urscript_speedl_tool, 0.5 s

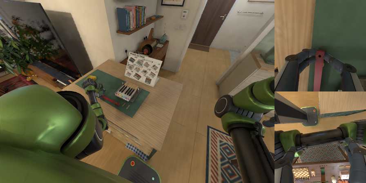R 298 216 22, 0 100 0, 50 0 87, 126, tips 0 -75 146, 12 74 147, -12 74 147. L -366 739 599, -1 100 -2, 48 2 88, 16, tips 0 16 144, 12 -17 146, -12 -17 146. Base. Head 30 48. Camera 1663, 0 75 67, 100 0 0

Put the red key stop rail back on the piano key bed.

speedl(in_tool([0.000, 0.000, 0.000, 0.00, 0.00, 0.00]), a=5) # right
rq_move(0) # right
set_thumb([0.000, 0.000, 0.000]) # right
set_index([0.000, 0.000, 0.000]) # right
set_middle([0.000, 0.000, 0.000]) # right
speedl(in_tool([0.000, 0.000, -0.006, 0.07, -0.12, -0.01]), a=5) # left
rq_move(253) # left
set_thumb([0.000, 0.000, 0.000]) # left
set_index([0.000, 0.000, 0.000]) # left
set_middle([0.000, 0.000, 0.000]) # left
set_base([0.000, 0.000, 0.000])
set_head([0.00, 0.00])
